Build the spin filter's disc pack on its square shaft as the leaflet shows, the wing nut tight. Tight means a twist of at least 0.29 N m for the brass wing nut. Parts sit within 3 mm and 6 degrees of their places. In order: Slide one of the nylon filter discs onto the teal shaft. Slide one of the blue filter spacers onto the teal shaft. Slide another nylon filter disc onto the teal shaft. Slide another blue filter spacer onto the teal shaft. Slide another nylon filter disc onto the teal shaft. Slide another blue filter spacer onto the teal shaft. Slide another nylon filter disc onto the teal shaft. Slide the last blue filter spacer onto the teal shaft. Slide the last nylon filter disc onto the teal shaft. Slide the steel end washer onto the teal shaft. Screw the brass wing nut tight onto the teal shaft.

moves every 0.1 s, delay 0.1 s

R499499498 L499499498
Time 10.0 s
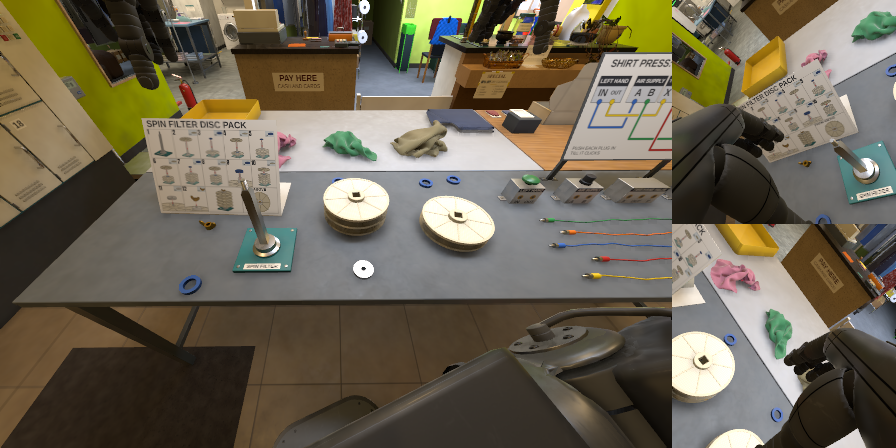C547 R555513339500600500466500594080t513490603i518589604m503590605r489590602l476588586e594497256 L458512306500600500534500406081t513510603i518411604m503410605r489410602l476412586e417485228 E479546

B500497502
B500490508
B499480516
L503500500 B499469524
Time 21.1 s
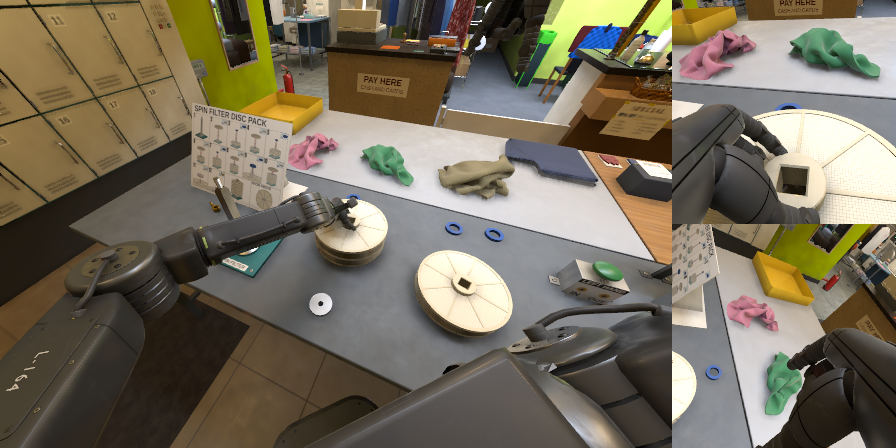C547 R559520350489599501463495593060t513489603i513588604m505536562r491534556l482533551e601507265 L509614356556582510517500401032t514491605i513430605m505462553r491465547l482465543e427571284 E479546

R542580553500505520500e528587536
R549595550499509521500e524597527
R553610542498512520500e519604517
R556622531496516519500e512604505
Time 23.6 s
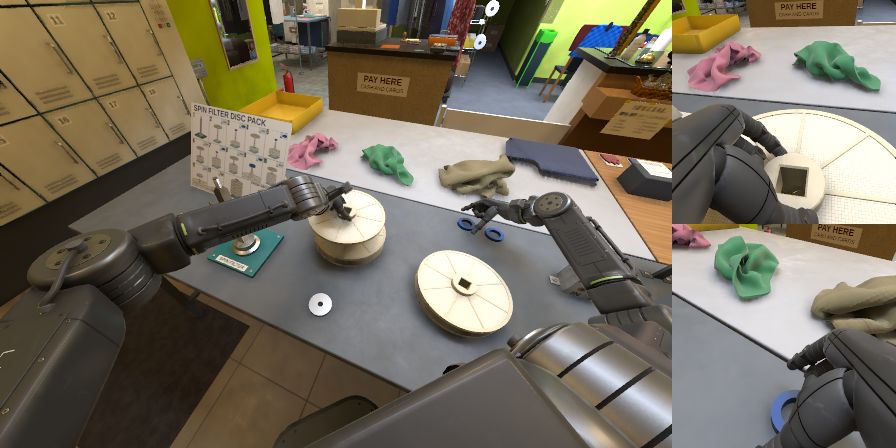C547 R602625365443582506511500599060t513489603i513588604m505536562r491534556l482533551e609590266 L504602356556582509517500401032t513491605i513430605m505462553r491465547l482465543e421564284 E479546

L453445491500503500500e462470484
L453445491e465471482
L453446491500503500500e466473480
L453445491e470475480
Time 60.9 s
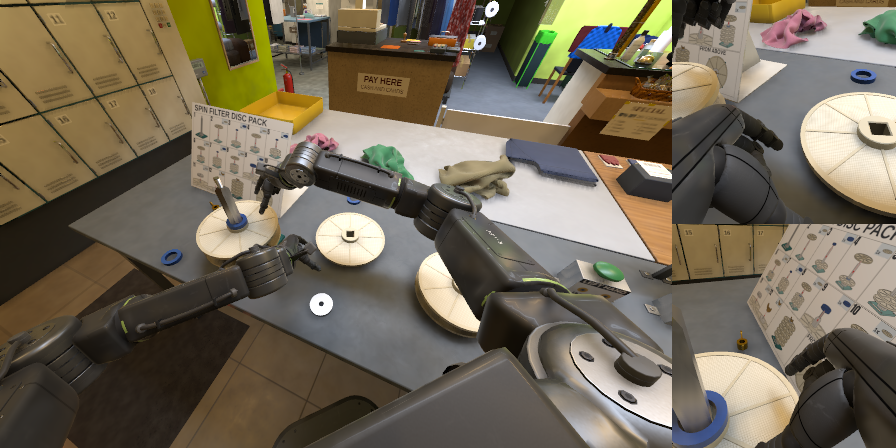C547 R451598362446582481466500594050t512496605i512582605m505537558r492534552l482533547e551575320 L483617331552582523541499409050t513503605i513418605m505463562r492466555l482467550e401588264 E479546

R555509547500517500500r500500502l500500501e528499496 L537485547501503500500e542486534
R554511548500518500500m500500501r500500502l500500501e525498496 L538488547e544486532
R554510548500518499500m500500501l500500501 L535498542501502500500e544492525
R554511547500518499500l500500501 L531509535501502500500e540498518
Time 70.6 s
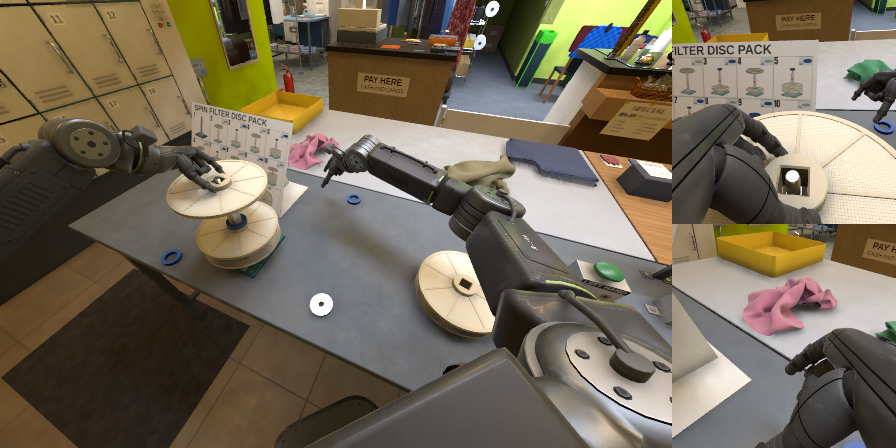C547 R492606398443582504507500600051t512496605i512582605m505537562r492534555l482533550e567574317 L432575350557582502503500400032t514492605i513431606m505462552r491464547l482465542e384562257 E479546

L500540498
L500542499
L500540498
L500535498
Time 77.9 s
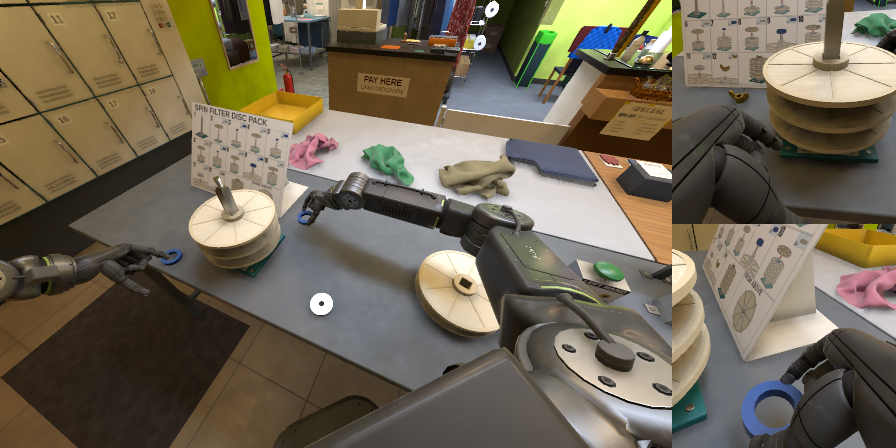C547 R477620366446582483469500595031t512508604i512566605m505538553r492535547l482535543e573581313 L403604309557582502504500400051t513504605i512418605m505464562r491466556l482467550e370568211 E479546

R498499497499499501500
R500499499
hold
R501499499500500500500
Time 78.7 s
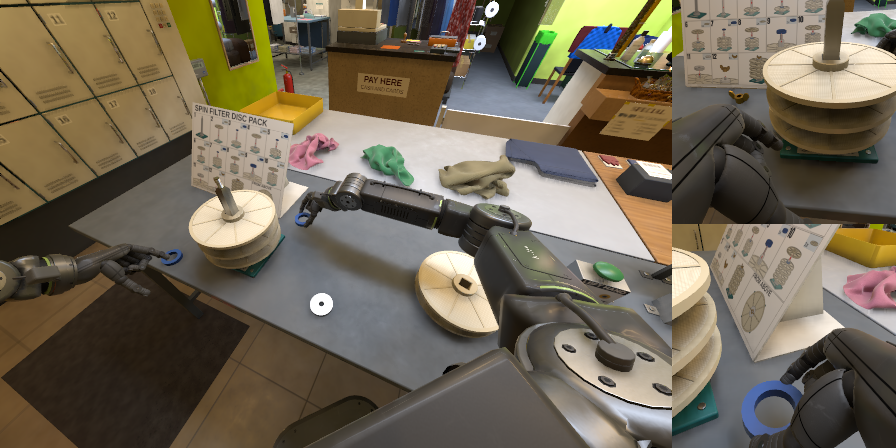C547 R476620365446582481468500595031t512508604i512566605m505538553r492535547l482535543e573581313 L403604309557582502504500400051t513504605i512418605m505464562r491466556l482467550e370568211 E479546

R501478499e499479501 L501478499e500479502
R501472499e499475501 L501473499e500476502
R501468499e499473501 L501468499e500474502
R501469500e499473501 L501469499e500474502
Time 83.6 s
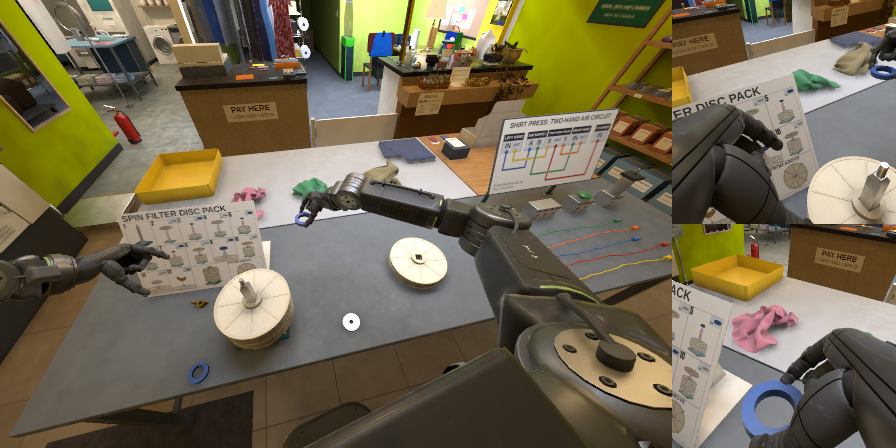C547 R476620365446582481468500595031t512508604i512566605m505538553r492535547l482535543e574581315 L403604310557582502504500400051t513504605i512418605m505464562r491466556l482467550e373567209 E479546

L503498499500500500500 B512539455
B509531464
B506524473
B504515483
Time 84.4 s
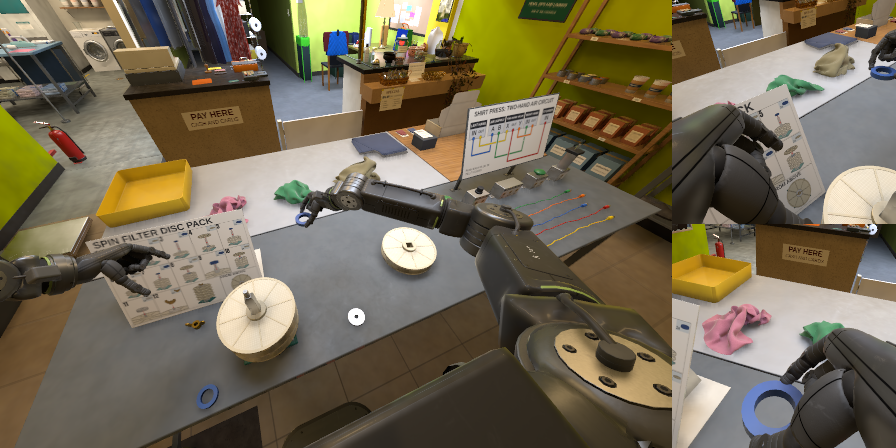C547 R476620365446582481468500595031t512508604i512566605m505538553r492535547l482535543e573581313 L404604309558582502503500400051t513504605i512418605m505464562r491466556l482467550e370567211 E479546

hold
hold
E509504
E531515
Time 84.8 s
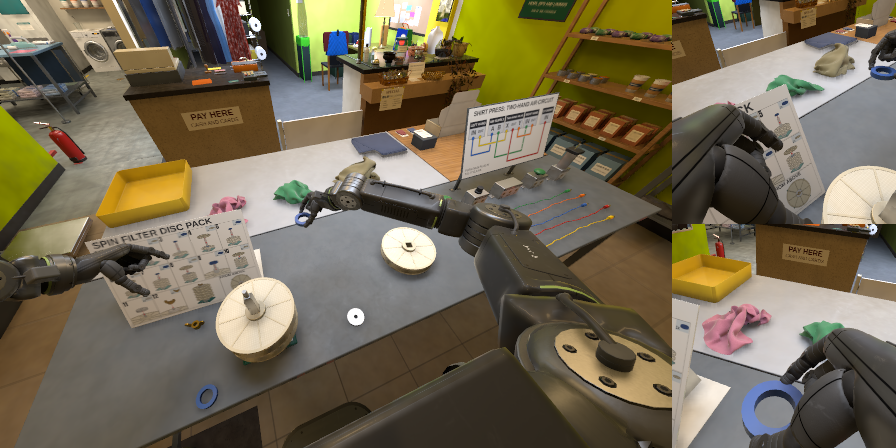C547 R476620365446582481468500595031t512508604i512566605m505538553r492535547l482535543e573581313 L403604310558582502503500400051t513504605i512418605m505464562r491466556l482467550e370567211 E479546

E559529
E576537
E572535
hold
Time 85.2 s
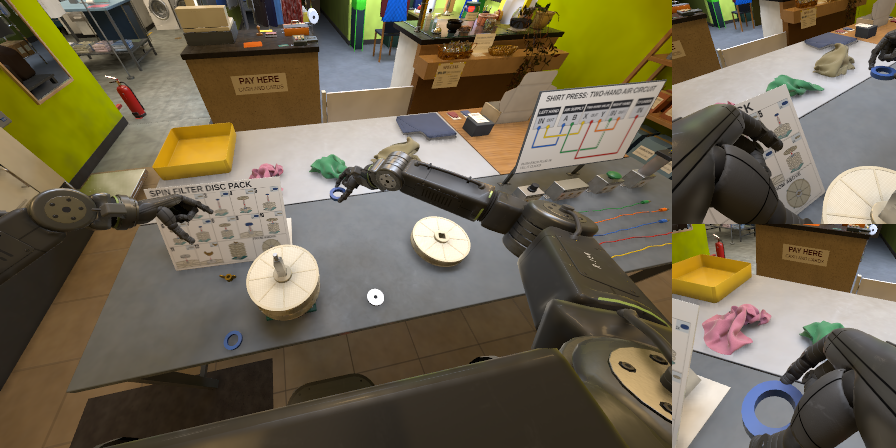C553 R508617368443582494490500600031t512508604i512566605m505538553r492535547l482535543e591578295 L425601330556582489481500402051t513504605i512418605m505464562r491466556l482467550e370564241 E492553

hold
hold
hold
hold
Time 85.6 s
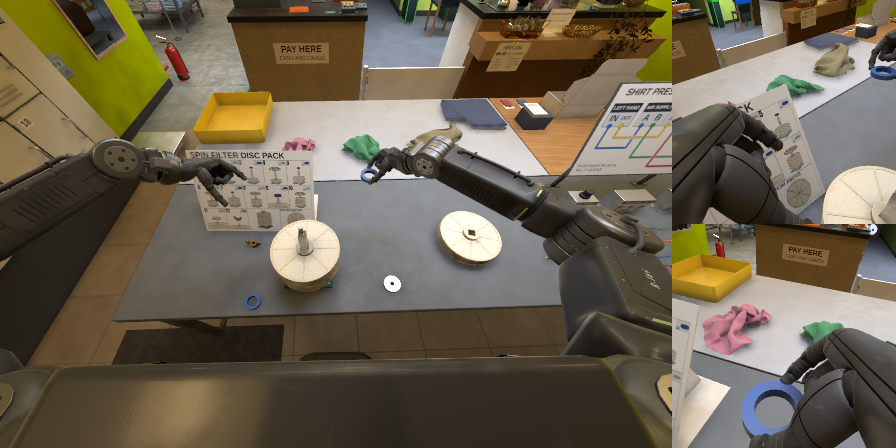C556 R525615366443582501502500600031t512508604i512566605m505538553r492535547l482535543e598577284 L438600338555582482469500405051t513504605i512418605m505464562r491466556l482467550e373563257 E499556

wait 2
R493499492
R483499484
R471499473500496500500
R460498465500493500500
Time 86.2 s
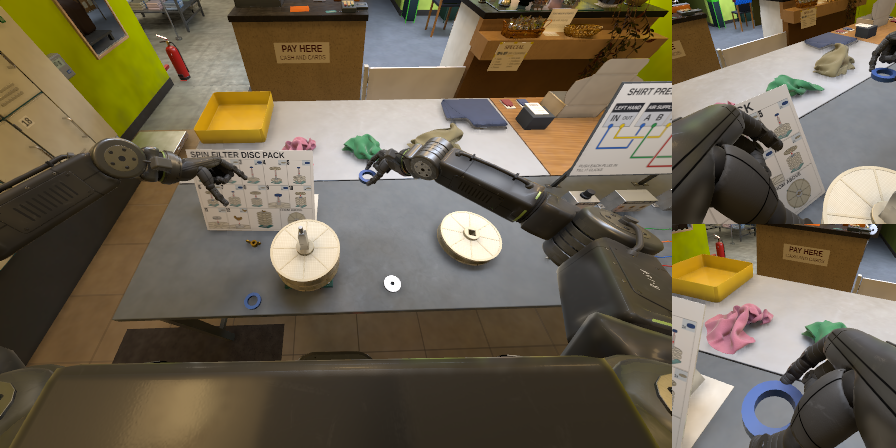C556 R522615363443582501502500600031t512508604i512566605m505538553r492535547l482535543e598577284 L438600338555582482469500405051t513504605i512418605m505464562r491466556l482467550e373563257 E499556

R452498458500489500500
R446499454500488500500
R444500451500487500500
R443500450500487501500e479511510
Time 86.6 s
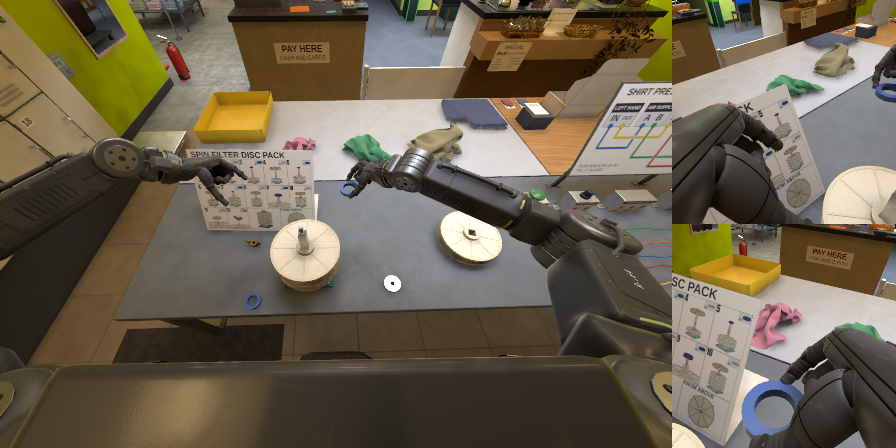C556 R507615351443582495491500600031t512508604i512566605m505538553r492535547l482535543e596580285 L438600338555582482469500405051t513504605i512418605m505464562r491466556l482467550e373563257 E499556

R443500450500486501500
R443501450500486501500
R447503453500487500500
R452505458500489500500
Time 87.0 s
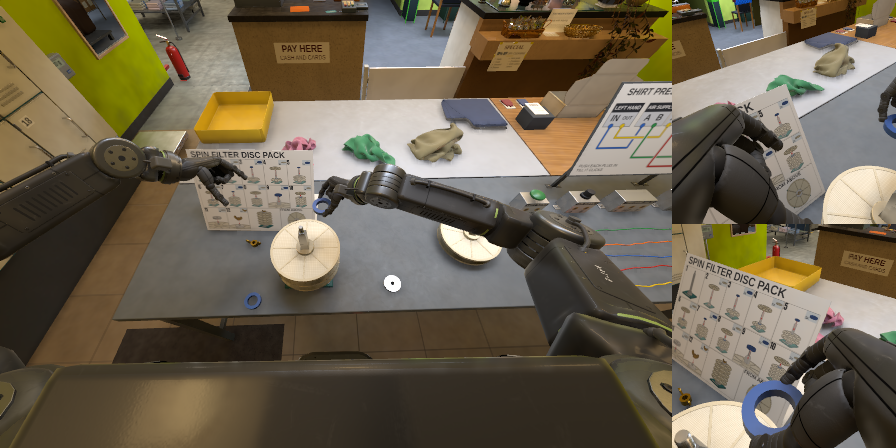C556 R488616336444582487477500597031t512508604i512566605m505538553r492535547l482535543e589584288 L438600338555582482469500405051t513504605i512418605m505464562r491466556l482467550e373563257 E499556

R464509468500492500500
R475512477t502518498r500501500l500501500
R487511487500497500500
R495507493
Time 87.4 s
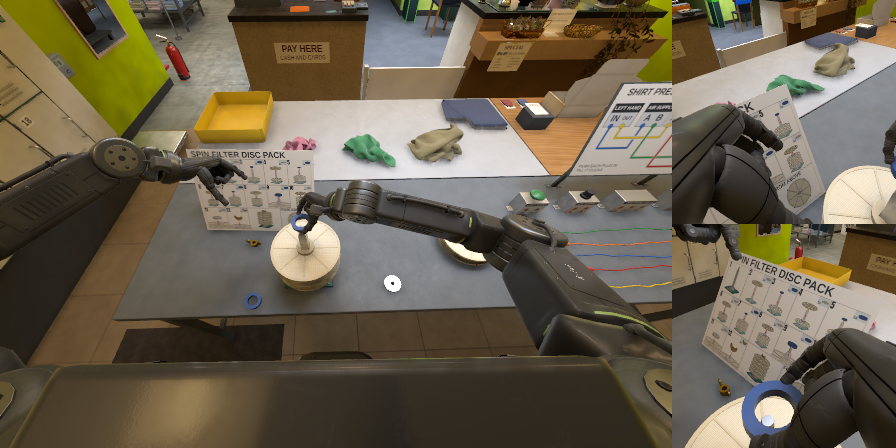C556 R477619326446582482469500595031t512508604i512566605m505538553r492535547l482535543e581589290 L438600338555582482469500405051t513504605i512418605m505464562r491466556l482467550e373563257 E499556

hold
hold
hold
R502501499
R503504499
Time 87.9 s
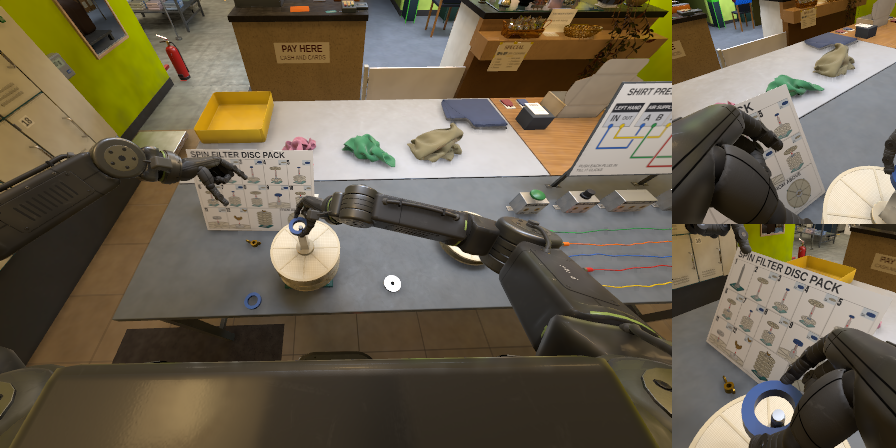C556 R475620326446582482468500595031t513508604i512566605m505538553r492536547l482536543e579590290 L438600338555582482469500405051t513504605i512418605m505464562r491466556l482467550e373563257 E499556

R503513499
R503521499e500506495
R502525499e499508495
R501524500e498507495
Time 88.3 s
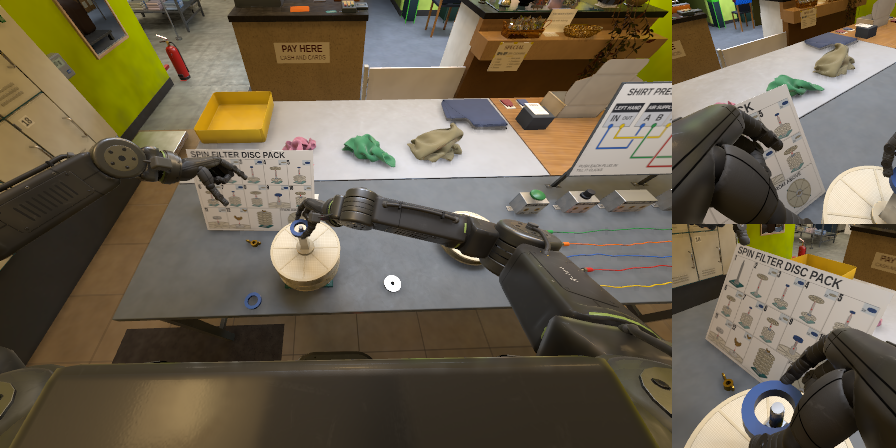C556 R476623326446582481468500595031t513508604i512566605m505538553r492536547l482536543e580592289 L438600338555582482469500405051t513504605i512418605m505464562r491466556l482467550e373563257 E499556

R501522499e498508495
R501521499e497508495
R501527499e497511493
R501533499e495513492
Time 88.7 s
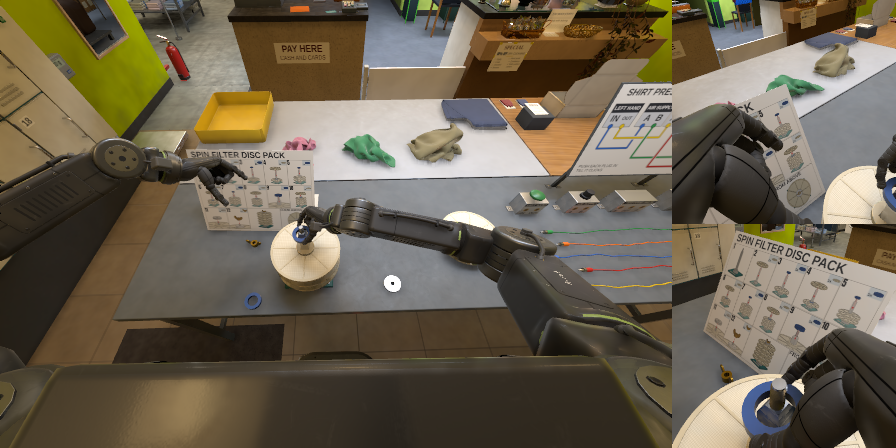C556 R476631326446582481468500595031t513508604i512566605m505538553r492536547l482536543e579594287 L438600338555582482469500405051t513504605i512418605m505464562r491466556l482467550e373563257 E499556

R501534498e495513492
R501529498
R501521498
R501514499
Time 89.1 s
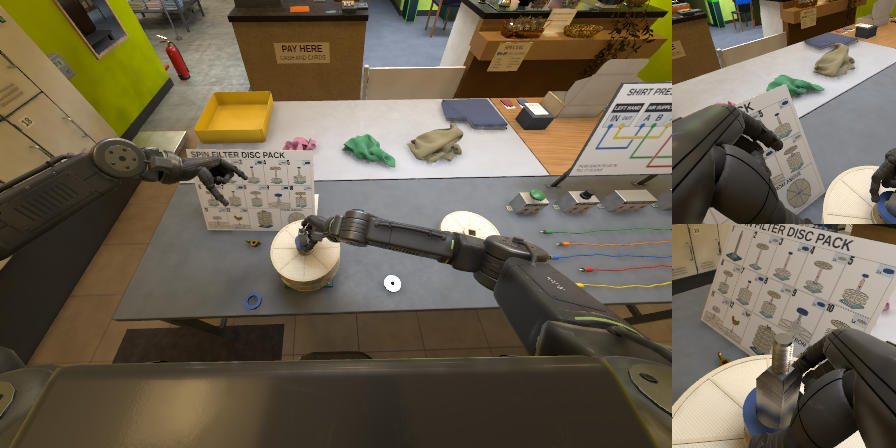C556 R476641326446582481468500595031t513509604i512566605m505538553r492536547l482536543e578598284 L438600338555582482469500405051t513504605i512418605m505464562r491466556l482467550e373563257 E499556

R501509499
R501506499
hold
R501501499
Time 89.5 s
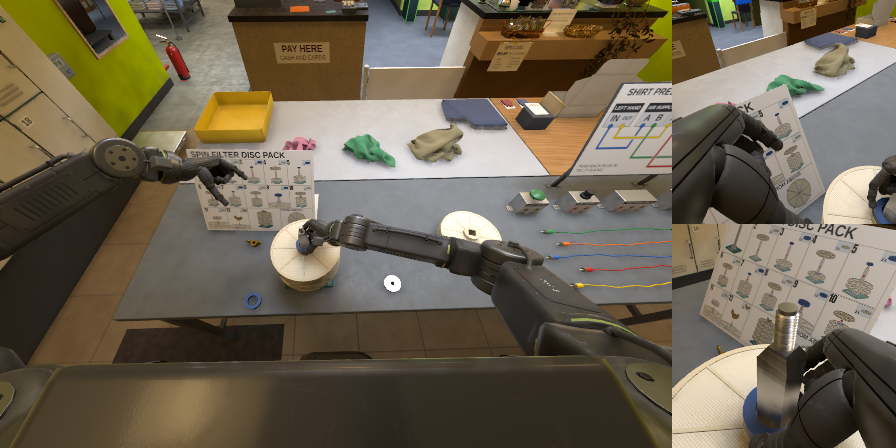C556 R476645326446582481468500595031t513509604i512566605m505538553r492536547l482536543e577600283 L438600338555582482469500405051t513504605i512418605m505464562r491466556l482467550e373563257 E499556

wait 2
R502500499t500509499i501491499
Rt501500500i500499500
R501499499t500499500i500501500
R502497499t500499500i500502500
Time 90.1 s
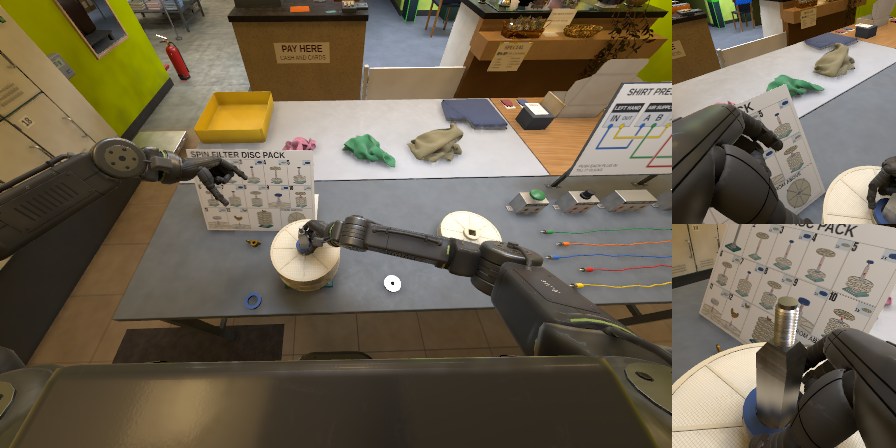C556 R476646326446582482468500595032t513508604i512566605m505538553r492536547l482536543e577600283 L438600338555582482469500405051t513504605i512418605m505464562r491466556l482467550e373563257 E499556

R508492501t500498500i500502500
R517486504t500498500i500502500
R530480508500502501500t500492500i500509500m500499504r500500501l500498502
R543477511500504501500t500489500i501513500m500498506r500498505l500499503
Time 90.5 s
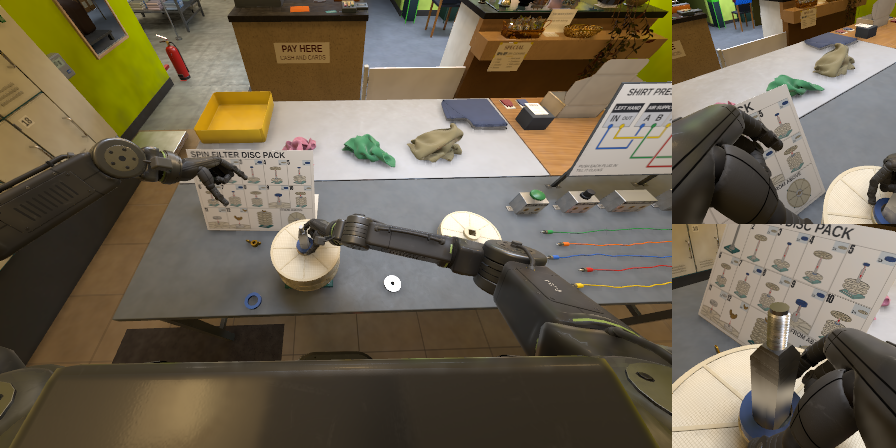C556 R478644326446582482468500595035t513505604i512569605m505538553r492536547l482536543e579599283 L438600338555582482469500405051t513504605i512418605m505464562r491466556l482467550e373563257 E499556

R556481511500510500500t500492500m500499507l501498504e542482487
R565486510500516500500m500500505r500499503l500499502
R570495507500521500500i500502500m500500504r500500502l500500501
R572501505500524500500r500500502l500500501
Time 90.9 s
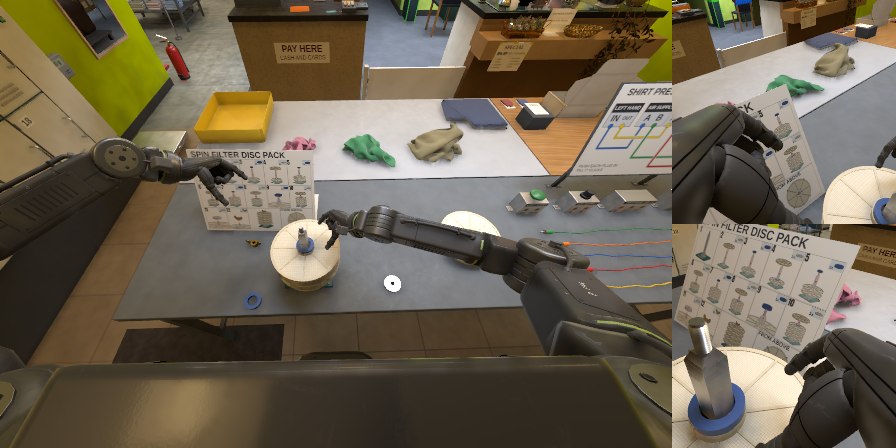C556 R493638330444582487476500597050t513496604i513581605m505536560r492534552l482533547e591593280 L438600338555582482469500405051t513504605i512418605m505464562r491466556l482467550e373563257 E499556

R573506504500524500500
R573508504500525500500r500500502l500500501e535493461
R574509504500525500500r500500502l500500501e532490462
R573509504500525500500l500500501e529488464
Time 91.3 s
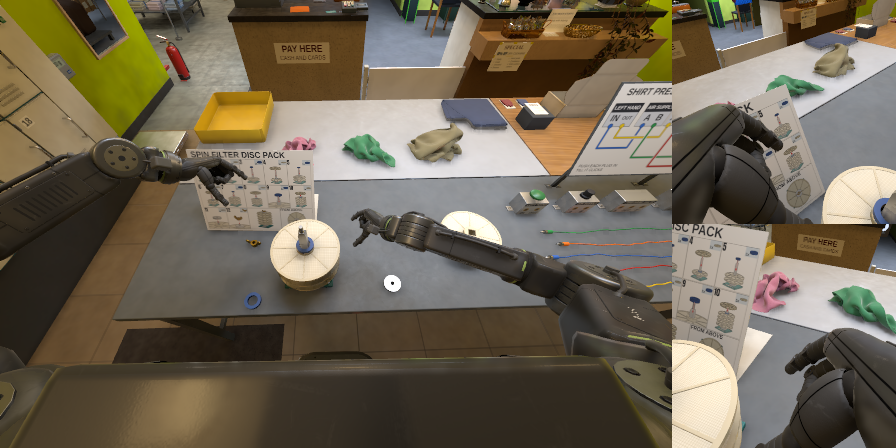C556 R516639332443582501502500600051t513496604i513582605m505536562r492534554l482533548e603592267 L438600339555582482469500405051t513504605i512418605m505464562r491466556l482467550e373563257 E499556

R573509504500525500500l500500501e525487467
R573509503500525500500l500500501
R573509504500525500500
R573509504500525500500l501499501
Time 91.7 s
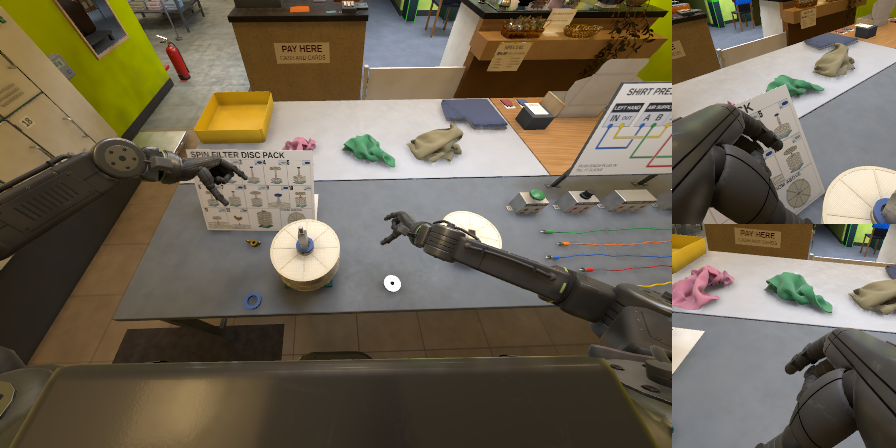C556 R539642333445582516529500596050t513496604i513582605m505536562r492534555l482533549e612588256 L438600339555582482469500405051t513504605i512418605m505464562r491466556l482467550e373563257 E499556

R572509504500525500500
R572509504500525499500
R572509504500525499500e511486485
R572509504500525499500e509487488
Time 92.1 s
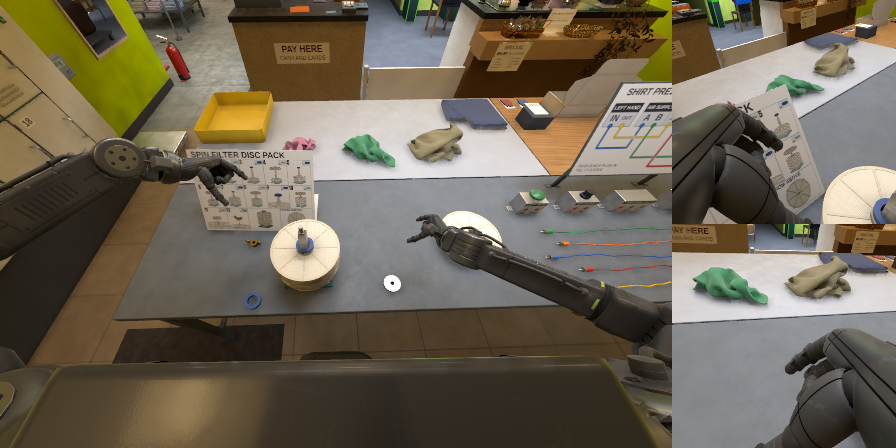C556 R562644335451582530553501584050t513496604i513582605m505536562r492534555l482533550e617584247 L438600339555582482469500405051t513504605i512418605m505464562r491466556l482467550e373563258 E499556

R572508504500525500500e507488491
R572508505500525500500e505491493
R572508505500525500500e503495495
R571508505500525499500e502497497
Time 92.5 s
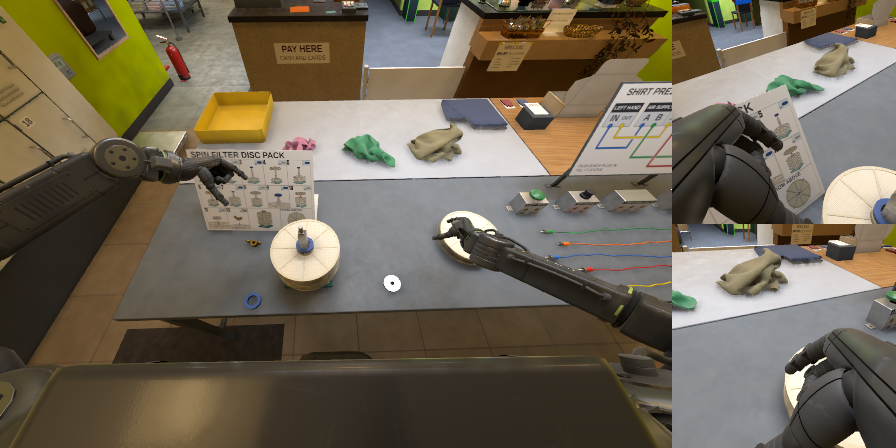C556 R582647337460582541572501570050t513496604i513582605m505536562r492534555l482533550e619579244 L438600339555582482469500405051t513504605i512418605m505464562r491466556l482467550e373563258 E499556

R571509504500525499500
R569511505500525499500
R562519506500523499500
R551527507500520500500
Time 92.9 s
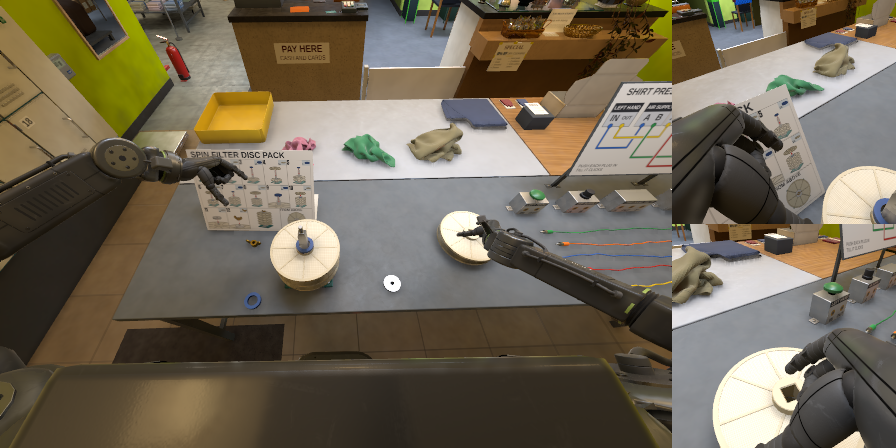C556 R608650338474582551589501545050t513496604i513582605m505536562r492534555l482533550e620579243 L438600339555582482469500405051t513504605i512418605m505464562r491466556l482467550e372563258 E499556

R533532507500514500500
R518532506
R507523504500504499500
hold
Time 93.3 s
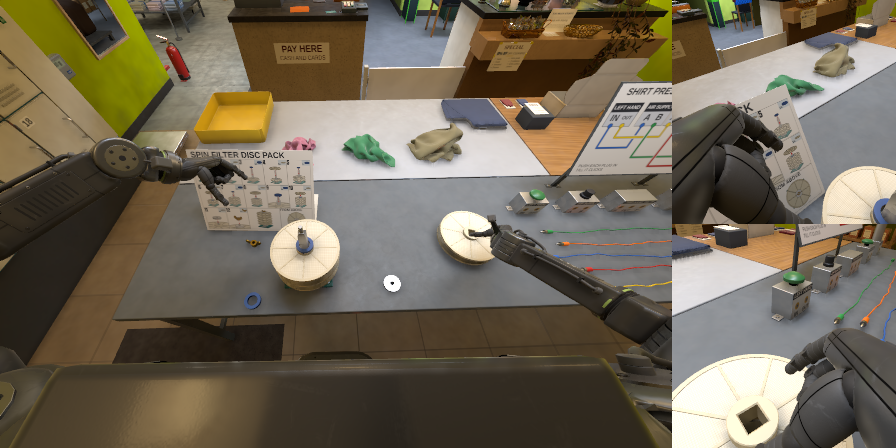C556 R622659341483582555596501529050t513496604i513582605m505536562r492534555l482533550e616586245 L438600339555582482469500405051t513504605i512418605m505464562r491466556l482467550e372563258 E499556

hold
hold
hold
hold
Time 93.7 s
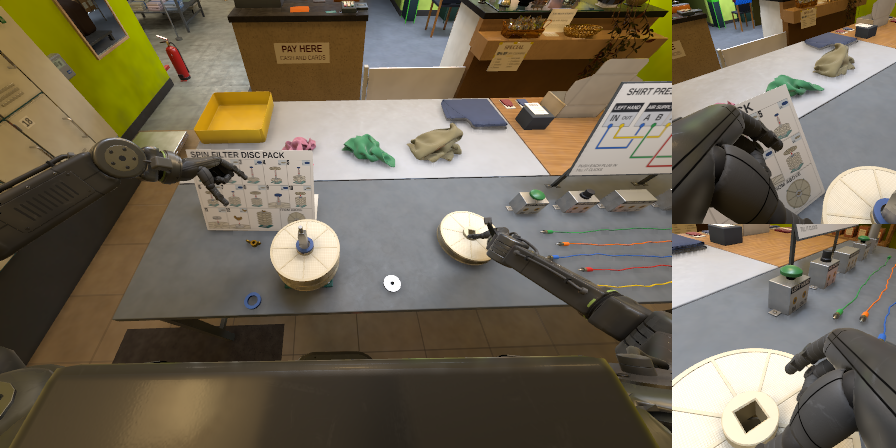C556 R623662341484582555596500527050t513496604i513582605m505536562r492534555l482533550e614589246 L438600339555582482469500405051t513504605i512418605m505464562r491466556l482467550e372563258 E499556

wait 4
R498504504t500505500i500495500
R497509509
R496516514t500505500i500495500e486514516
R495520515t500505500i500495500
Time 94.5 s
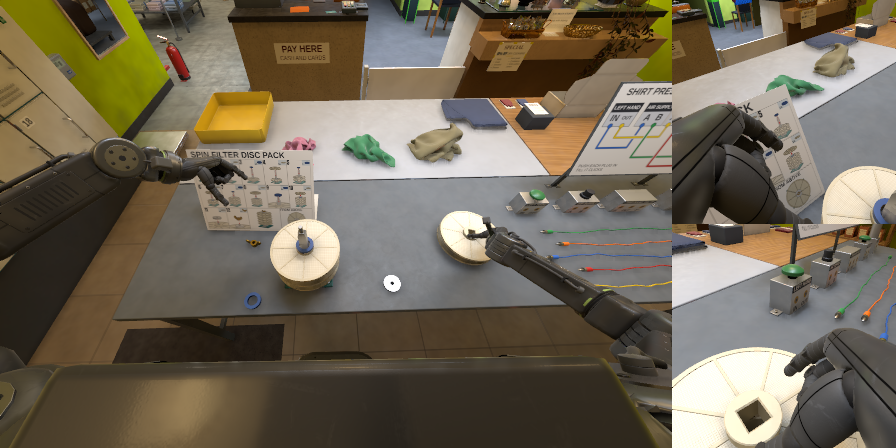C556 R622663343484582555596500527045t513500605i513578605m505536562r492534555l482533550e613590248 L438600339555582482469500405051t513504605i512418605m505464562r491466556l482467550e372563258 E499556

R495520513t500505500i500495500
R497517508i500495500
R498510503t500504500i500495500
Rt500503500i500495500
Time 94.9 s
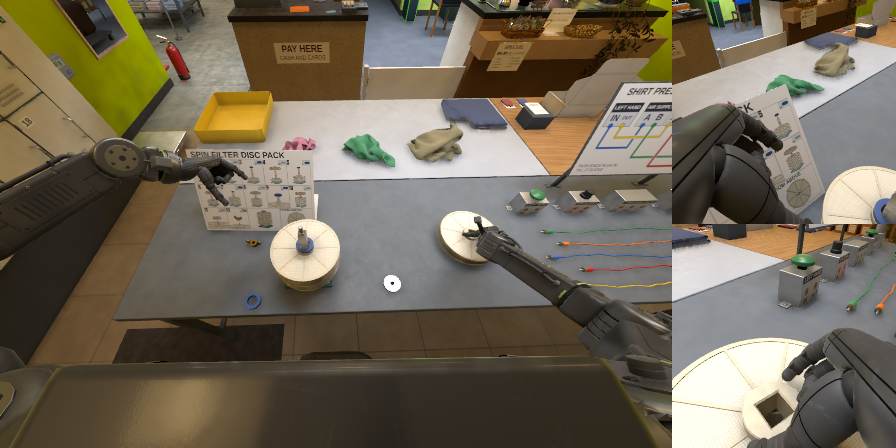C556 R621670347484582555596500527037t513505605i513573605m505536562r492534555l482533550e608595252 L438600339555582482469500405051t513504605i512418605m505464562r491466556l482467550e372563257 E499556

Rt500503500i499500500
R500500499t500503500i500501500
Rt500504500i500494500
Rt500510499i501487499m500500498r500500498l500500498
Rt501516499i502482498m500500497
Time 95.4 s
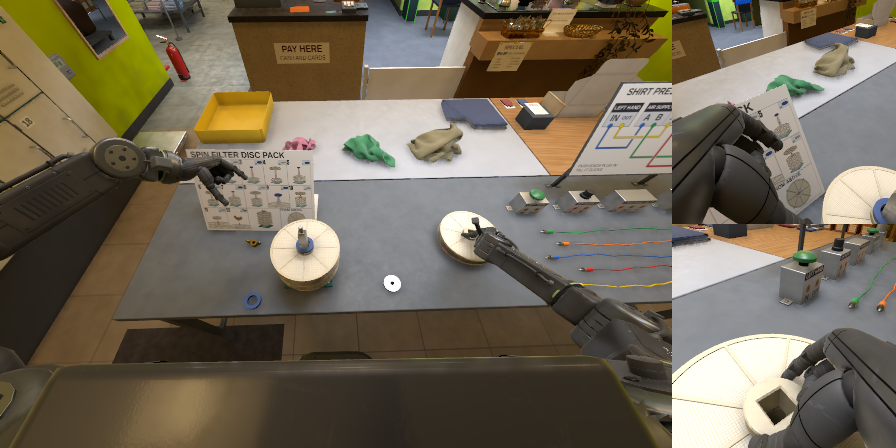C556 R621671347484582555596500527033t513508605i512570605m505536562r492534555l482533550e607596253 L438600339555582482469500405051t513504605i512418605m505464562r491466556l482467550e373563258 E499556

Rr500500497l501500498
Rt501518498i502482498m500500497l501500498
Rm500500497r500500498
Ri501482497r500500498l500500498
Rm500500497r500500498l500500498
R499494499 L499504496
R497484499m500500498r500500498l500501498 L498511492
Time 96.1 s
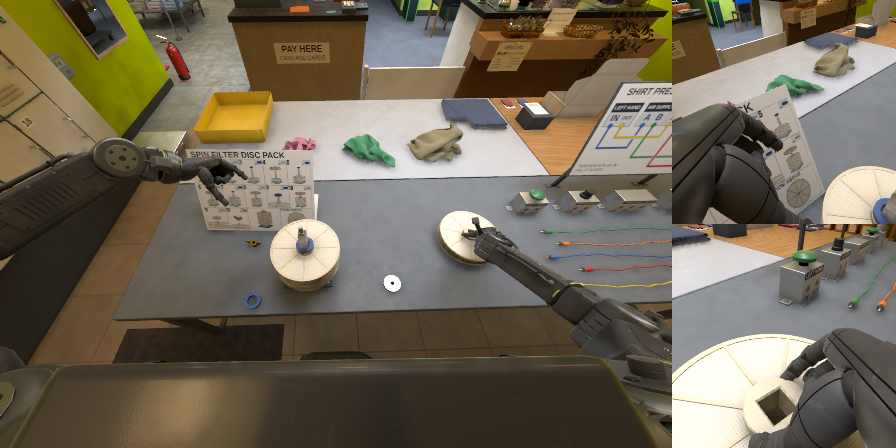C556 R621671347484582555596500527031t513509605i513569605m505536556r492533551l483533546e607596253 L438600339555582482469500405051t513504605i512418605m505464562r491466556l482467550e372563257 E499556

R489472498500499500500 L495523485500501500500
R477463495500497500500m500501498r500501498 L493534478500504500500
R463459492500492500500 L490545472500508500500
R451461490500485500500 L488552469500510500500
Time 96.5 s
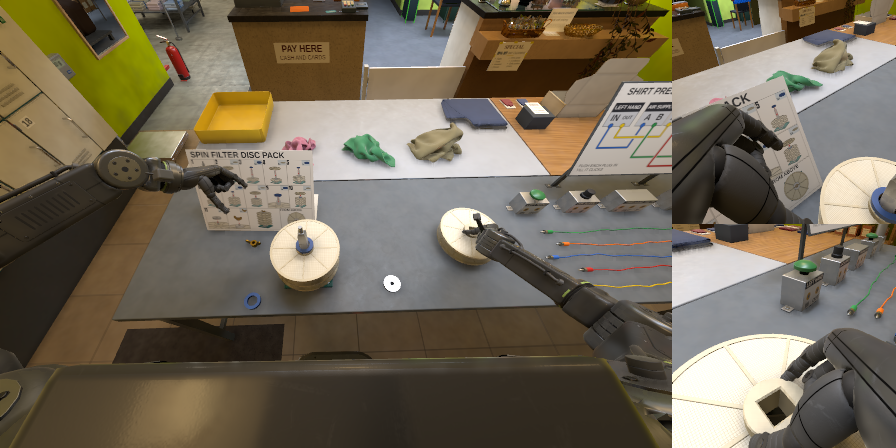C556 R618665347484582555596500528031t513509605i512569605m505536554r492534549l482534544e610592251 L436606335554582481468500405051t513504605i512418605m505464562r491466556l482467550e371563254 E499556

R443464489501479500500e516477491 L488557467500512500500
R439467489500475500500m500501500r499501499l500501499 L488559466500513500500
R438468488500473501500 L488560465500513500500
R437468488500472501500 L488561464500514500500
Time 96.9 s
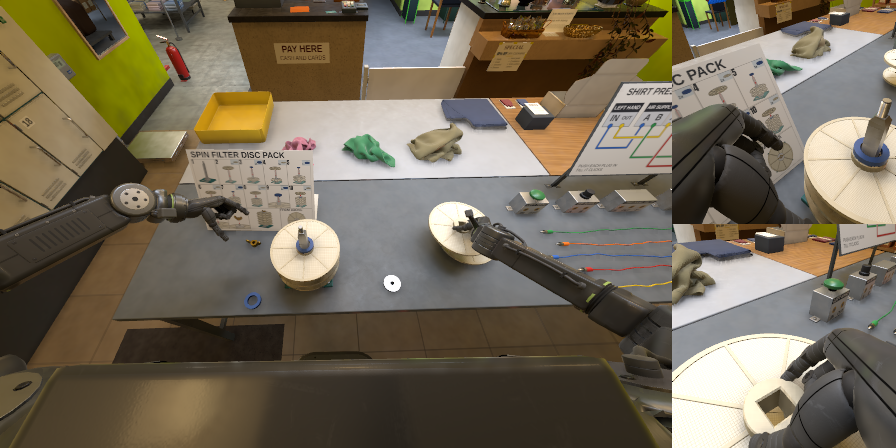C556 R602653345475582551589499545032t513509605i512569605m505537553r492534548l482534544e615586248 L433623326552582475457500410051t513504605i512418605m505464562r491466556l482467550e371566251 E499556

R437468488500472501500 L488561464501514500500
R437468489500472501500 L488561464501514500500
R437468489500472500500r500501499 L488561465501514501500
R437468489500472500500 L489561465500514501500e510526502
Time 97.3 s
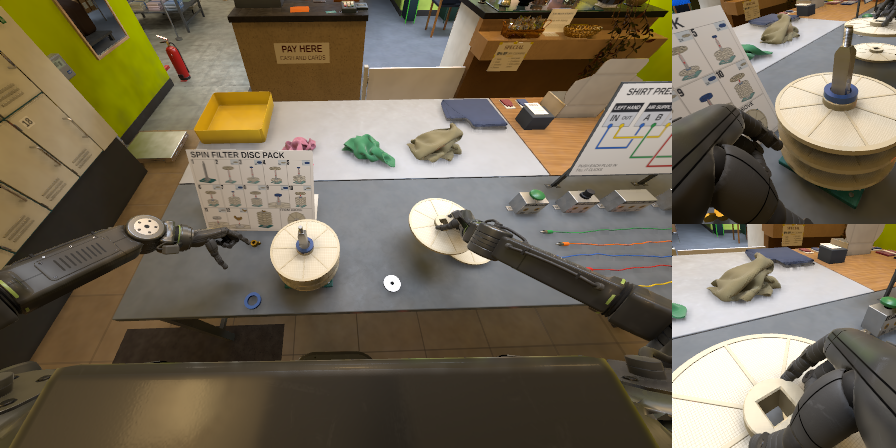C556 R581643342461582541573500569032t513509605i513569605m505538553r491535548l482535543e618581247 L429642315548581468444500417051t513504605i512418605m505464562r491466556l482467550e372573249 E499556

R436468489501472501500 L492560468500513501500e512527505
R436467490501472501500 L495558473500512501500
R436468489500472501500 L499553479500510501500
R437467489500472501500e494497522 L501544485500507501500
